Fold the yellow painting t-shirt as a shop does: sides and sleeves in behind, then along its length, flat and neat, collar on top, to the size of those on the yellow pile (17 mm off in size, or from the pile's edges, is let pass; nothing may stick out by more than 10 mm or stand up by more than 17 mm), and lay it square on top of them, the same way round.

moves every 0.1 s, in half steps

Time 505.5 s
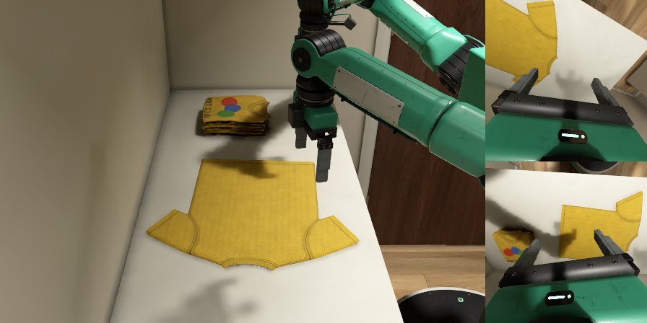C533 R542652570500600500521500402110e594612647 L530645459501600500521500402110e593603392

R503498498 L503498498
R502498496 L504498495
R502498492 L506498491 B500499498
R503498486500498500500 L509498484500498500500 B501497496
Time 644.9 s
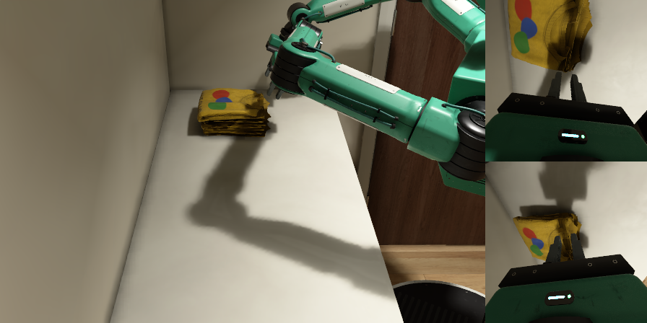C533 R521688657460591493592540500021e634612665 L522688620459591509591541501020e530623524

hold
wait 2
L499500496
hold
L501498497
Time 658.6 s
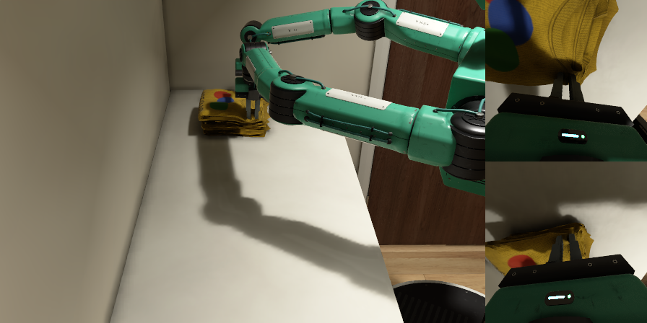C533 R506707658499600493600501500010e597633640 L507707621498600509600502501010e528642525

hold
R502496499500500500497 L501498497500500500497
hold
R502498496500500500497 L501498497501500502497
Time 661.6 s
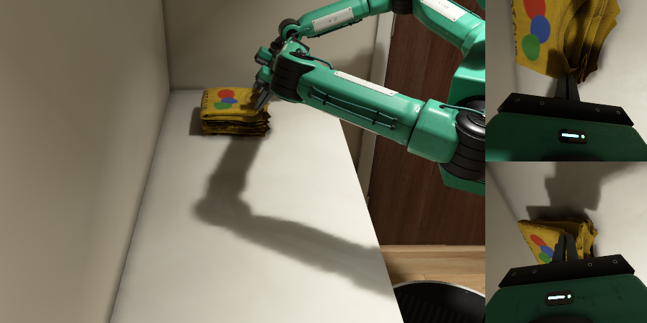C533 R510699658451587492587550500004e627621664 L510699621451587508587549501003e529629525

hold
L502496496
hold
hold
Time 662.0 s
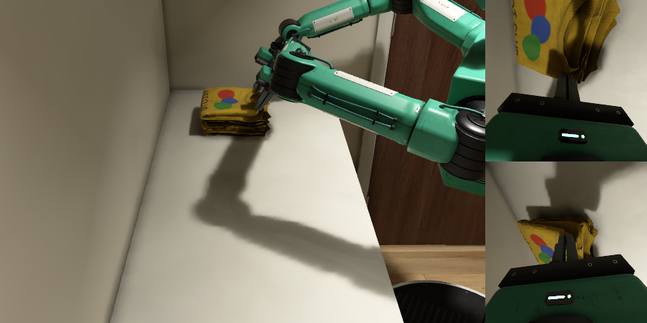C533 R510699658450587493587550501004e627621664 L510699621450586508587550501003e529628525

hold
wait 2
R504498499501498504500 L503498498501500504500
R507500500499498510500 L506500498501500509500
R509500499499500513500 L511500498501500512500
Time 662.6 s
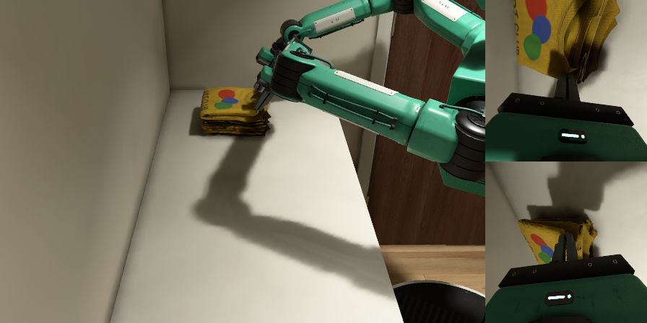C533 R510699658448585492585553501004e629622665 L511699621448585509585552501003e530628526

R509502499499500513500 L511502498499500513500
R509502499502500513500 L509502496500500514500
R508504497502500513500 L508504497502500513500
R507502496499500513500e509504506 L508506497501500512500
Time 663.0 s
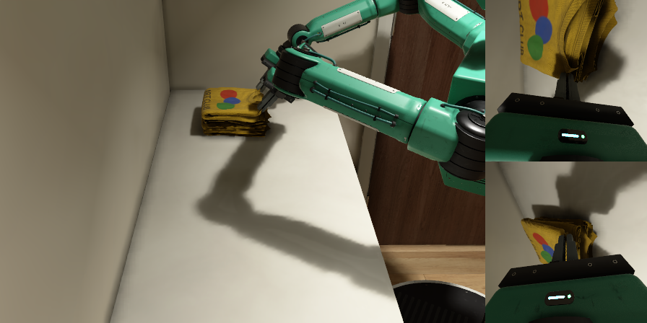C533 R512700658440579492579561501004e633622667 L513700621440579509580561501003e531627528

R507504496499500510500e508504504 L505506497499500510500
R505504497500500507500 L503504498500500507500
R503502498501500504500 L503502498501500504500
R502500496 L502500496499500503500
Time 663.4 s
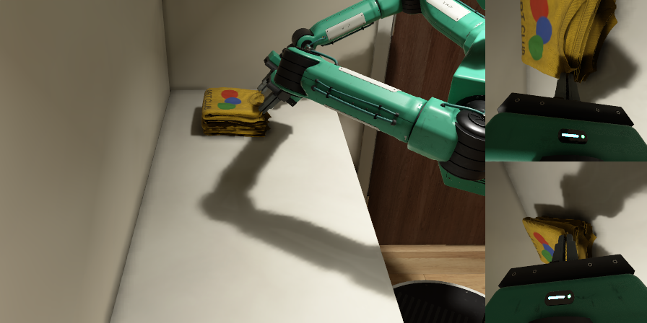C533 R513701658435576492576565501004e635622668 L513701621435576509576565501003e532627529

R502498496501500502500
hold
hold
L502498499
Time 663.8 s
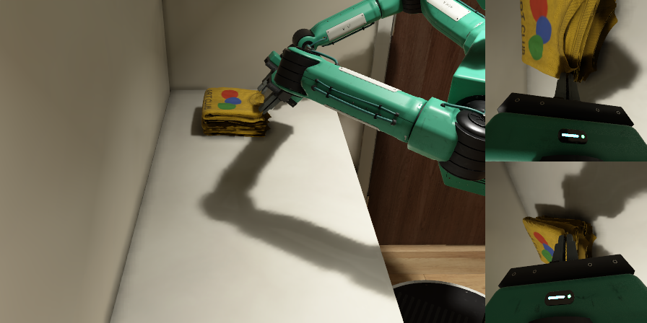C533 R513701658434575492575566501004e635622668 L514701621435575508576565501003e532627529

hold
hold
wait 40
R502500496499502498520 L503498498502500499521
R502500496499502496500 L505500497501500497500
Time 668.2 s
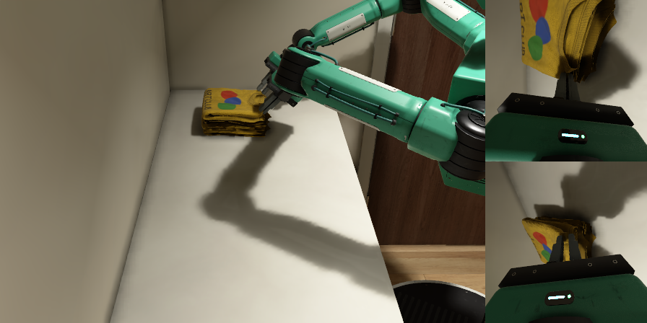C533 R513702658435576492576565500022e635622668 L514701621435576509576565501012e532627529

R505500497500502493500 L505502497500500493500
R507502496500500493500 L506502498501500490500
R509504496501500490500 L508502497501500490500
R508502497501500490500 L508502497500500493500
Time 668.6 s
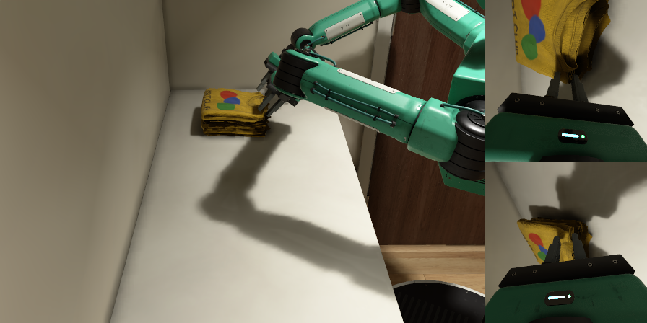C533 R515703658440580493580560500024e634621668 L515702621440580509580560501024e532628529

hold
R502498496
L501498497
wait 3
R501498497
hold
hold
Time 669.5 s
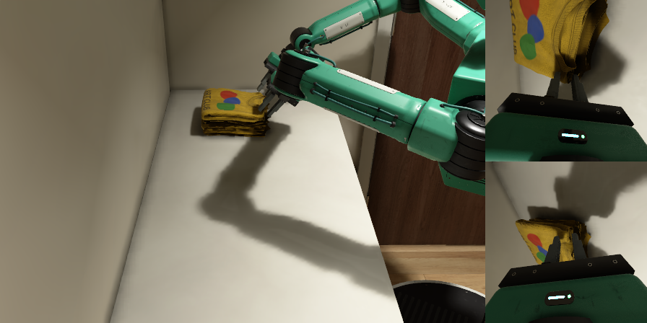C533 R515703658441581492581559500024e634621667 L516703621441580509581559501024e531629529

R503492498501500497500 L505494497501500494500
R508486497502498492500 L507488496501500490500
R512480497501498487500 L509482496500500486500
R512478497501500483500 L512478497499500481500
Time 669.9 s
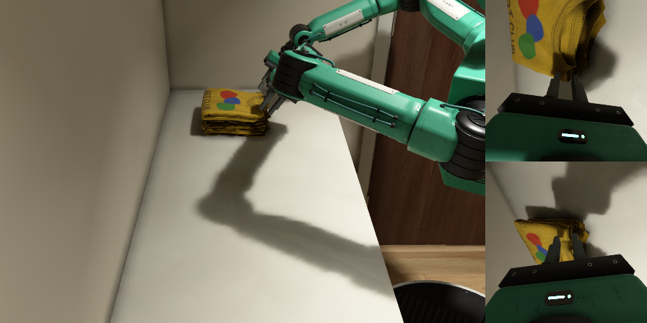C533 R516701658446584492584554501024e634620667 L517701621447584509584554501024e531628527

R509474496500500478500 L511474498501500480500
R505470497502500477500 L505472497500502478500
R501468497502500477500 L499470496499502477500
R496466498501500476500 L496468498501500476500
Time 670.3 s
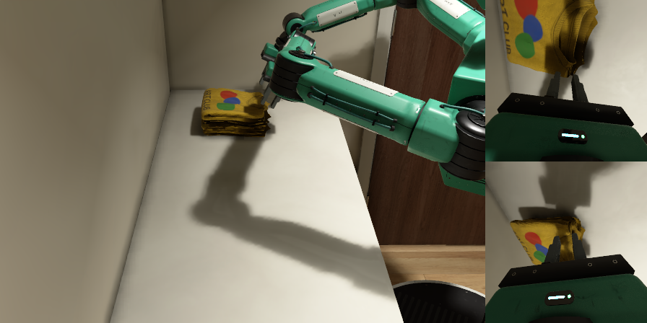C533 R517696658458591493591542501024e629616664 L518696621459591509591541500024e529628524

R493466497501500476500 L492466498502500477500
R492470498500500478500 L491470497501500480500
R493480497 L495480496501500487500
hold
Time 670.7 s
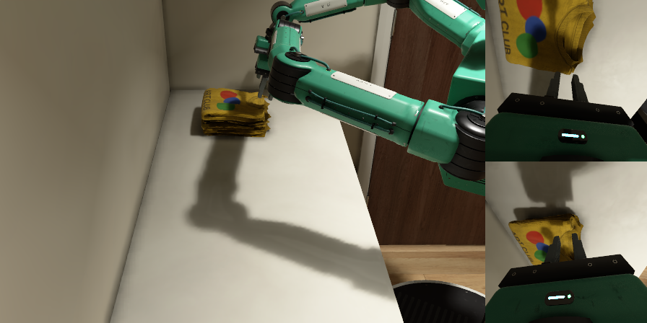C533 R515690658474596492596526501024e622614659 L516690621474596509597526501024e527628522

R503496498502500499500
L502498499500500500500
R501498497500500500500
R499500498500500500496 L498500497500500500496
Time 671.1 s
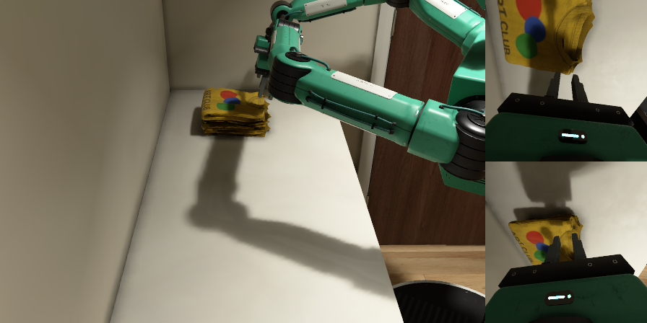C533 R515689658474596493597526501024e621614658 L516689621475596509597525500024e528628522

R492502498501500497500 L491502497499500498500
R484506498500500493496 L483504499498498494496
R483514499499500488500 L483512499501498490500
R487520502501500487496 L487520502501500487496
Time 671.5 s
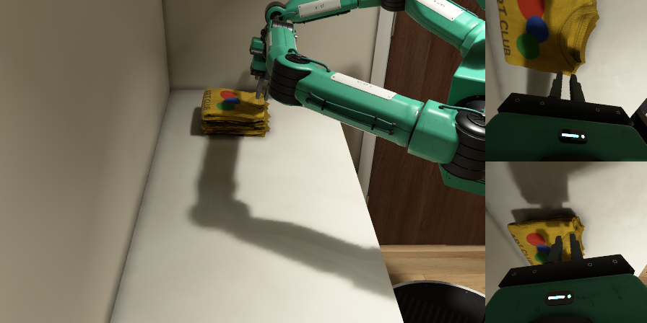C533 R513691658478597492598522501016e616617655 L513690621478597508598522501016e528630523

R491522501502500489500 L491524501501500487500
R496522501501500490497 L496522501501500490497
R499522498500500493500 L499522498500500493500
R502520499499502496497 L501520497499500496497
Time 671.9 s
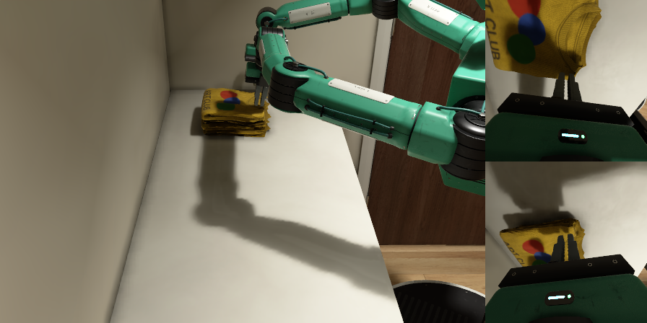C533 R511697659487599493599513501008e610621652 L512697622487599508599513501007e528635524

R505520497501500497500 L505520497501500497500
R508518497502500496500 L505520497501500497500
R508518497 L505518497501500497500
R508516497 L508516497
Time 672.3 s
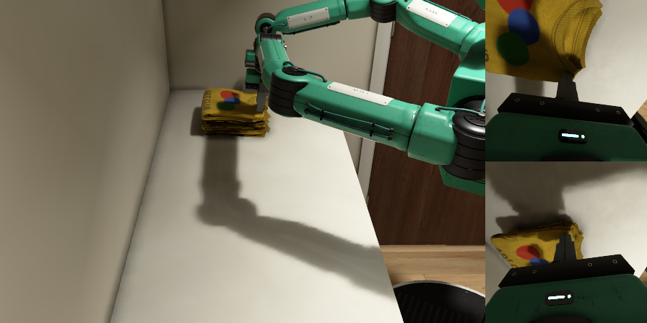C533 R512701659489599493599511501000e609623651 L512701622489599508599511501000e528637524

R508516497 L508514497
R506512498 L506512498
R503506498 L503508498
hold
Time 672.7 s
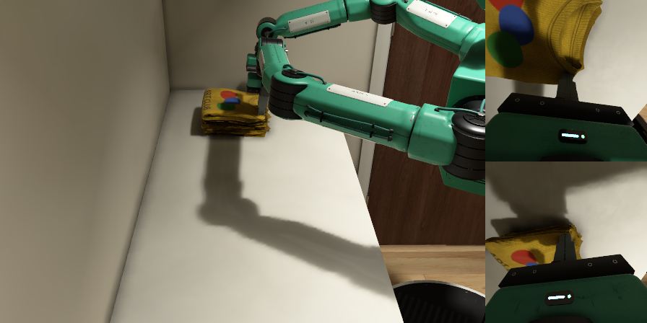C533 R513704659489599493599511501000e609625652 L513704622489599508599511501000e528639524

hold
hold
R503498498 L502498496
R503500498499500498500 L505502497
R503502498 L503504498
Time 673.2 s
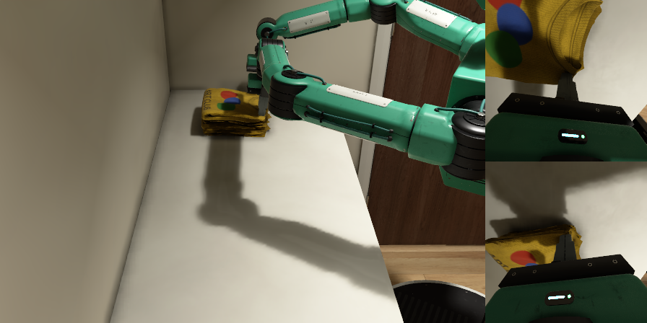C533 R513705659490599493599510501000e609625652 L514705622489599508599511501000e527639524

R502504496 L503506498
R503506498 L501504497
R503506498 L501504497
R502504499 L501504497502500499500
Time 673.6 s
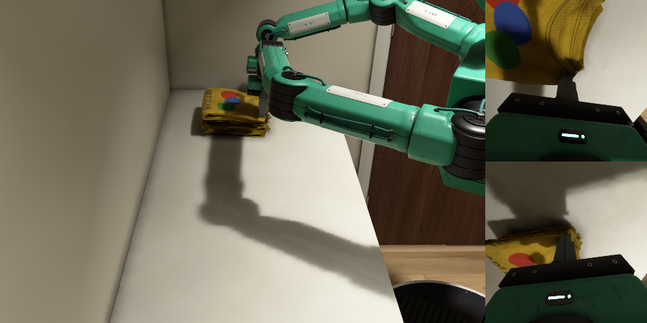C533 R513706659490599493599510501000e609626652 L514706622489599508599511501000e528640524

R501502497 L503504498
L501502497
R502500496
hold
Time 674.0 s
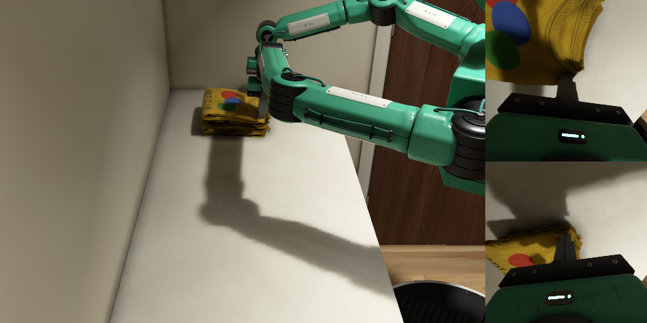C533 R513707659490599493599510501000e609626652 L514707622490599509599510501000e527641524

hold
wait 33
R501500497 L502502499
R501502497 L502504499
R501504497 L501504497
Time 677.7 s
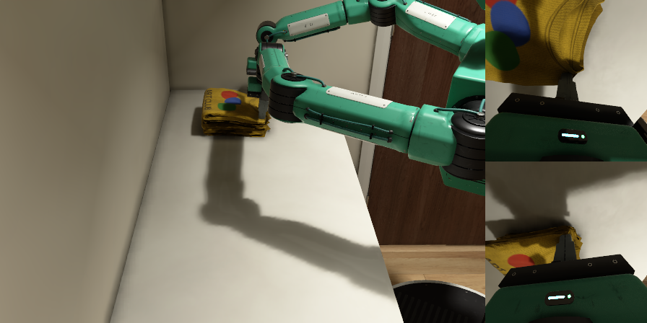C533 R513707659490599493599510501000e609627652 L514708622490599509599510501000e527641524

R501504497 L501504497
R501502497 L501504497
R501502497
R502500499
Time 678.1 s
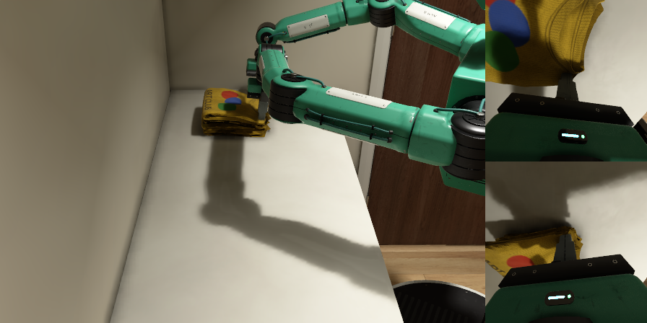C533 R513709659490599493599510501000e609627652 L514709622490599509599510501000e527641524

hold
hold
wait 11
R502488496 L501490497
R503476498501500502500 L502480496499500503500
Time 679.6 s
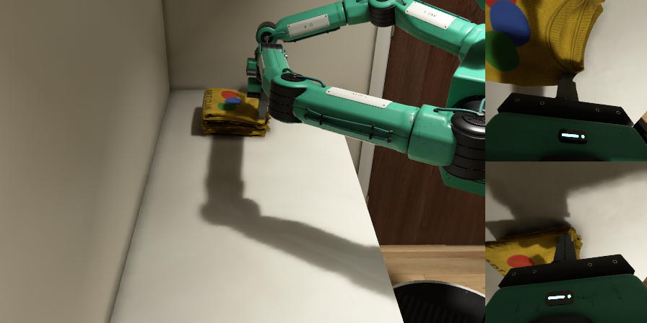C533 R513707659490599493599510501000e609627652 L514707622490599509599510501000e527641524

R502468499501500504500 L501470497
R498466497501500504500 L499464498501502504500
R492464496500500507500 L493464497501500509500
R487464494501500512500 L487466494499500513500
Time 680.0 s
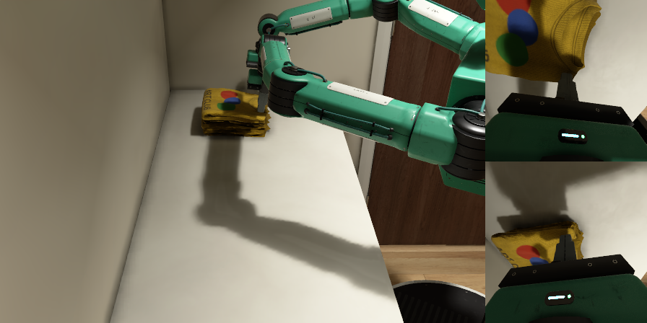C533 R512701659486599493599514501000e611623653 L513701622486599509599514501000e527637524

R478468496501500519500 L475468495499500517500
R466470496500500522500 L466470496500500522500
R456476496499500524500 L455476494501500526500
R450484493499500527500 L450482493501500526500
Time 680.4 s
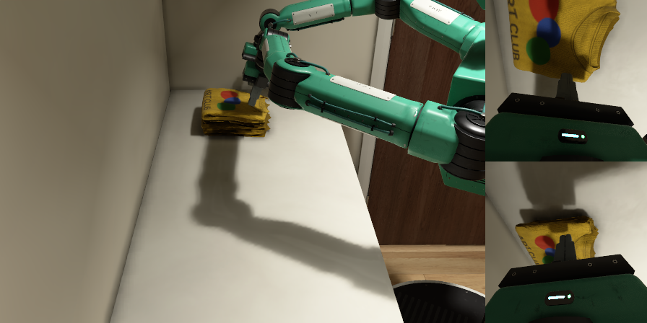C533 R504695658469595493595531501000e613622654 L504695621468594509595532500000e528632523

R448492494501500526500 L448490494501500526500
R449496496501500523500 L449496496501500523500
R458502495501500519500 L456502496499500517500
R468506495499500513500 L468506495501500512500
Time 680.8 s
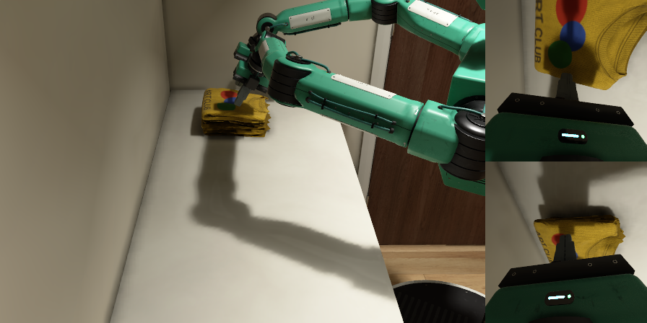C533 R493695657455589493589546501000e611626653 L494695621455589509589546500000e528630524

R483504497500500507500 L483504497
R496500498
hold
L503498498
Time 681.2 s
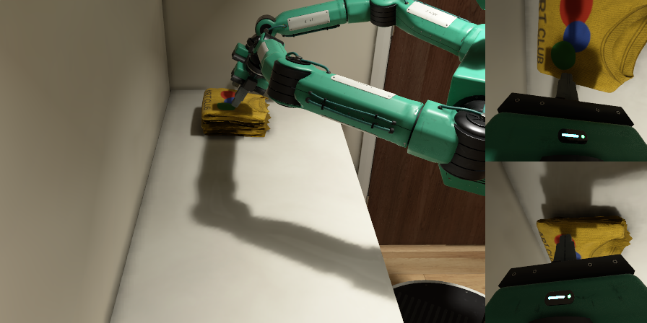C533 R492696658453588493588547501000e610627653 L492696620453588509588547500000e528631523

hold
hold
R499506496 L499506496
R498514494501500497500 L498514494498498501500
R498518494 L498518494
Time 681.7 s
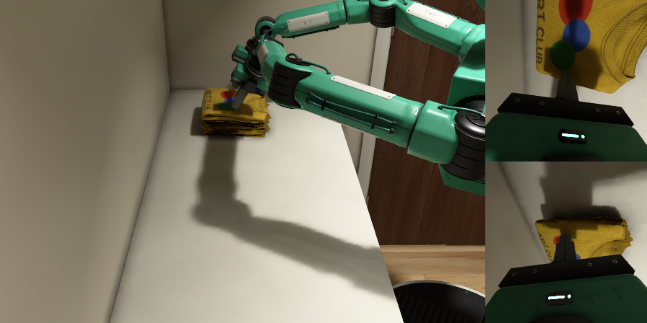C533 R491697657453588493588547501000e609628652 L492698620453588508588547501000e528632524

R499520496500500500500 L501520497
R502522499 L501522497
R503518498 L502520499
R502510496 L501512497
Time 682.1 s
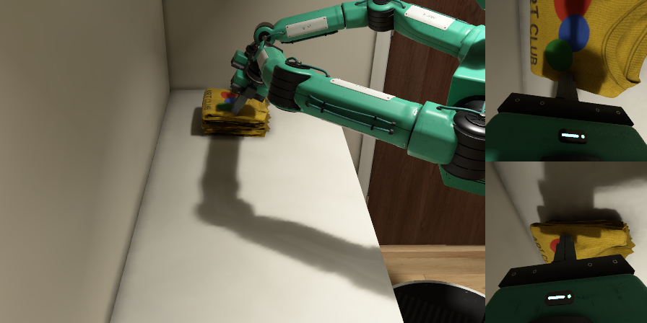C533 R491702657453588492588547501000e608631652 L492702620453588508588547501000e528634524

hold
L502496496
hold
hold
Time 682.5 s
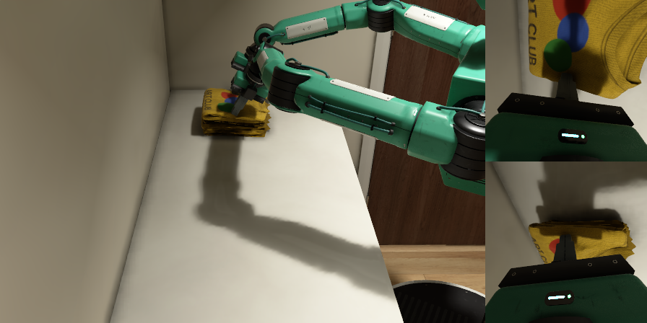C533 R491703657453588493588547501000e608631652 L492703620453588508588547501000e528634524

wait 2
R502500499 L501502497502500499500
R502504499 L501506497
R502508499 L501508497502502499500
R501508497 L502508499
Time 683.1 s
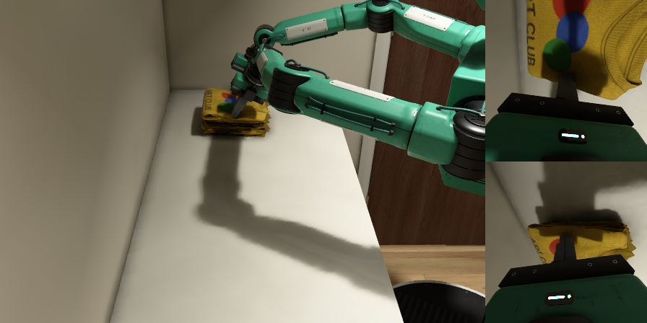C533 R491704657453588492588547501000e608632652 L492704620453588509588547501000e528635524

R502506496 L501506497
R503504498 L501506497
R502504499 L501506497
R502506499 L502506499
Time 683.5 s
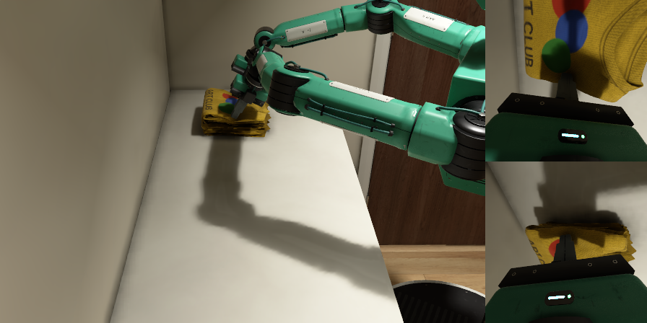C533 R491706657453588493588547501000e608633652 L492706620454588509588547501000e528636524

R501504497 L501504497
R502502499 L501504497
hold
hold
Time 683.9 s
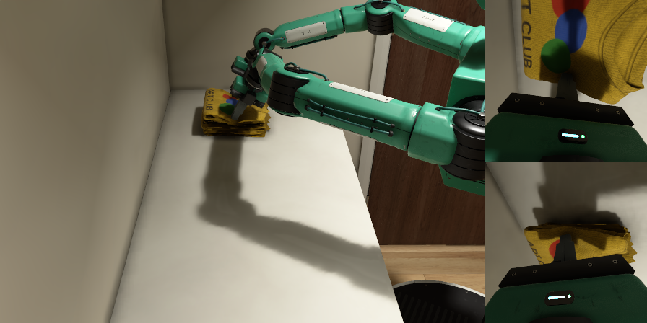C533 R491707657453588492588547501000e608633652 L492707620454588509588547500000e528637524

hold
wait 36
R502490496 L502488496
R502478496501500502500 L502476496499498503500
R501466497 L501464497
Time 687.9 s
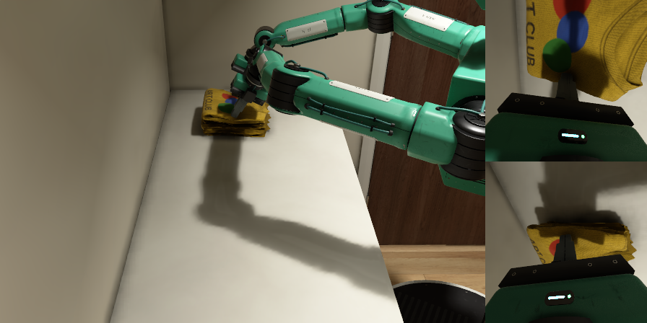C533 R491704657453588493588547501000e608632652 L492704620453588509588548501000e528636524

R498460497501500504500 L499458498501500504500
R489458495499500510500 L489456495501500509500
R481456496500500514500 L479458494499500513500
R467462498499500517500 L466464496499500517500
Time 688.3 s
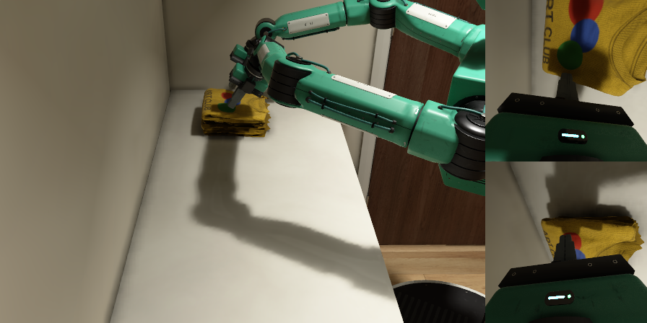C533 R488695657446584493584554501000e610629653 L488695620446584508584554501000e528631523

R455470497500500522500 L456470498500500522500
R446482495500500522500 L446480498501500523500
R443486497501500523500 L443486497501500523500
R450492497500500522500 L447492497500500522500
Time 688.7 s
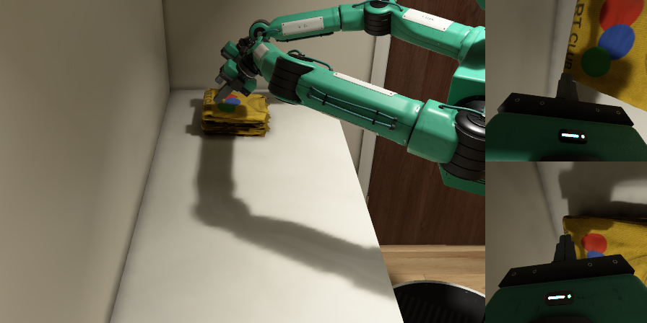C533 R476692657433574492574567501000e606633650 L476692620433574509574567501000e529629524

R460496498499500520500 L459498496499500520500
R474502498500500514500 L474502498500500514500
R485504496501500509500 L486504497
R494502494 L493502497
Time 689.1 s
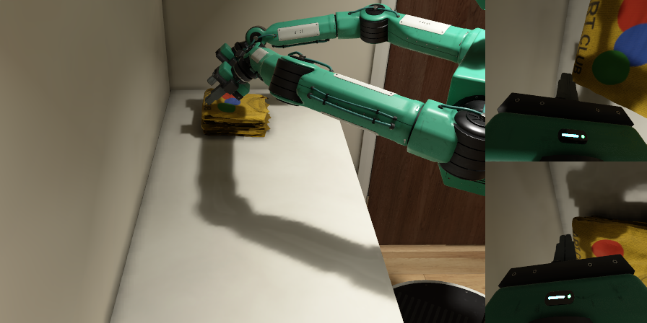C533 R471693657427568492568573501000e603639647 L471692620427568508568573501000e529631526

R499498498
hold
hold
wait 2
R505496497
